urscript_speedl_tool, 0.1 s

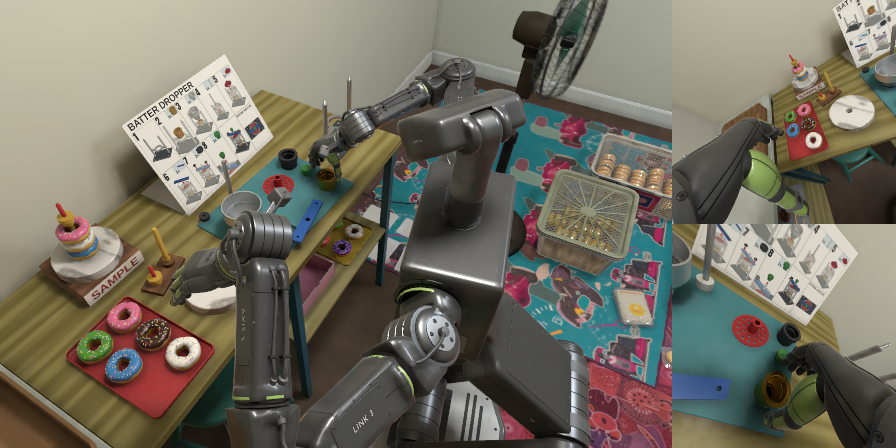R -41 923 1044, 1 100 1, -72 0 69, 73, tips 15 2 125, 21 92 126, 4 89 125, -12 90 122, -27 93 108. L -196 674 460, 0 100 0, 95 0 -30, 96, tips 15 12 123, 21 -106 124, 4 -106 125, -13 -107 122, -28 -104 102. Base. Camera 1791, -1 74 67, 100 1 0

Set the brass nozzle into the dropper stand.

speedl(in_tool([0.001, -0.001, 0.031, 0.00, 0.00, 0.00]), a=5) # right
rq_move(78) # right
set_thumb([0.000, 0.000, 0.000]) # right
set_index([0.000, 0.000, 0.000]) # right
set_middle([0.000, -0.011, 0.000]) # right
set_ring([0.000, -0.011, 0.000]) # right
set_little([-0.007, -0.028, -0.003]) # right
speedl(in_tool([0.000, 0.000, 0.000, 0.00, 0.00, 0.00]), a=5) # left
rq_move(0) # left
set_thumb([0.000, 0.000, 0.000]) # left
set_index([0.000, 0.000, 0.000]) # left
set_middle([0.000, 0.000, 0.000]) # left
set_ring([0.000, 0.000, 0.000]) # left
set_little([0.000, 0.000, 0.000]) # left
set_base([0.000, 0.000, 0.00])
